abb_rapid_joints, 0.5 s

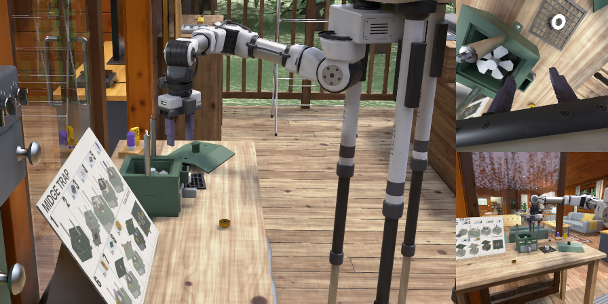R joints 46 100 -85 107 -80 92 -61, 714 69 968, 1 -1 -100, -85 -53 0, 55. Torso joints 627. Base. Camera 1023 1637 1504, -25 -91 -34, -96 27 1
MoveAbsJ [46.0,99.6,-84.8,107.1,-79.7,92.2,-60.6], vmax, fine, tool0;
g_MoveTo 55.3;
Set_torso [627.4];
Set_base [0.0,0.0,0.0];

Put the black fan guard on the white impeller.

MoveAbsJ [60.4,95.3,-88.5,115.8,-84.8,89.2,-69.7], vmax, fine, tool0;
Set_base [-0.2,0.2,0.0];
